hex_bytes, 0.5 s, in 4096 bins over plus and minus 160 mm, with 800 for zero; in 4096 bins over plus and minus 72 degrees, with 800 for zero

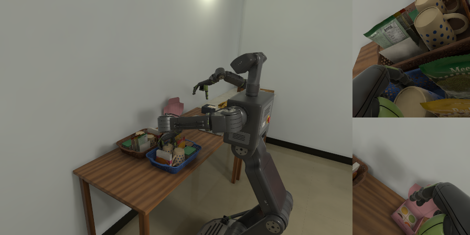R 188 449 1628, -14 99 10, -82 -17 55, 96, tips 15 -9 124, 24 102 125, 6 102 125, -10 40 66, -21 39 59. L -43 743 1358, 1 100 -2, 98 -1 -17, 76, tips 15 -1 125, 24 -92 125, 7 -93 125, -10 -40 66, -22 -39 60. Base. Camera 830, 1 36 93, 100 -2 0

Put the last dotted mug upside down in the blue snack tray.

8008008008008008000158008008008008008008008008008008008008008008007FB80071B80080080034E800800800800800800800800800800800800800800800800800800
